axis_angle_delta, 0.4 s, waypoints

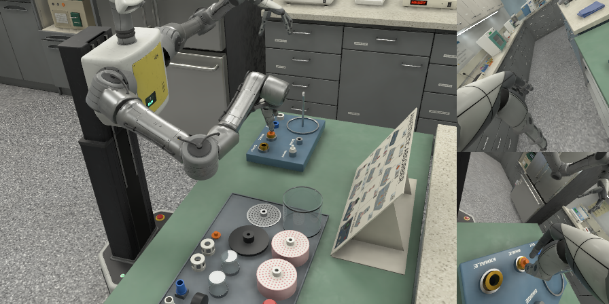R 539 61 105, 10 12 -99, -51 86 6, 5, tips 16 35 134, 17 66 135, 7 47 74, -11 45 67. L 444 541 274, -1 -1 -100, -93 -36 1, 104, tips 9 10 133, 25 -112 135, 7 -113 135, -11 -113 131. Base. Camera 888 -1303 954, -29 77 -56, 95 31 -7

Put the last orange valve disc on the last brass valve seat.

right position: -1.2 -15.7 1.8; rotation: -0.18 -0.98 -0.03 0.1; thumb: 0.0 0.0 0.0; index: 0.0 0.0 0.0; middle: -0.1 0.0 0.5; ring: 0.0 -0.2 0.5
left position: 0.0 -0.1 0.1; rotation: 0.99 -0.15 -0.01 0.1
base: 0.0 0.0 0.0
